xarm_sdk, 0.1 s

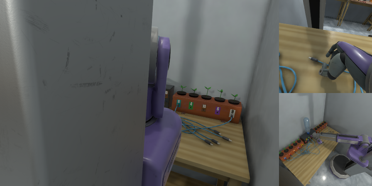R 596 148 39, 2 -47 -88, -93 31 -18, 8, tips 17 28 104, 18 67 105, 7 36 86, -9 32 79, -18 32 71. Base. Camera -294 -174 444, 89 35 -30, 38 -92 5
arm.set_servo_cartesian([596.2, 148.5, 39.5, -168.5, -25.6, -113.3])
arm.set_gripper_position(75)
arm.move_thumb(17.1, 28.4, 103.7)
arm.move_index(17.5, 67.4, 105.2)
arm.move_middle(6.7, 35.8, 86.3)
arm.move_ring(-8.7, 31.7, 78.5)
arm.move_little(-18.1, 32.4, 70.7)
base.move(0.0, 0.0, 0.0)

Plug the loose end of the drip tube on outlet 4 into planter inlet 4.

arm.set_servo_cartesian([593.3, 139.4, 34.4, -169.3, -25.4, -112.9])
arm.set_gripper_position(71)
arm.move_thumb(16.8, 28.0, 104.4)
arm.move_index(16.8, 67.4, 105.1)
arm.move_middle(6.7, 35.9, 86.5)
arm.move_ring(-8.4, 31.4, 78.4)
arm.move_little(-17.4, 32.7, 71.2)
base.move(0.0, -0.3, 0.0)
